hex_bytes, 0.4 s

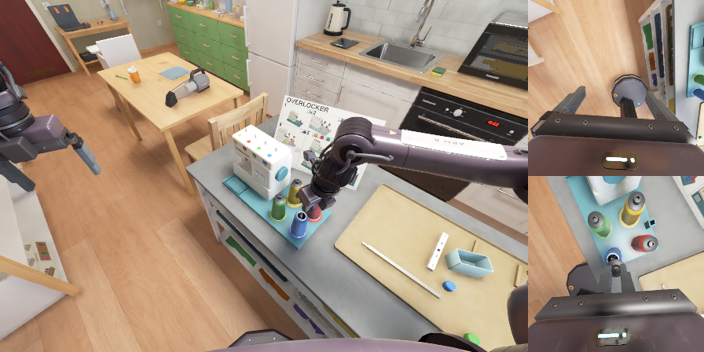R 135 533 351, -10 98 19, 89 0 46, 15. L -421 333 293, 1 100 -4, 92 1 38, 110. Base. Head -6 48. Camera 729, 0 75 66, 100 0 0

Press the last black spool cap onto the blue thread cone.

83C79494E8187E9787FFF7FC8027FE800800800000800800800800800
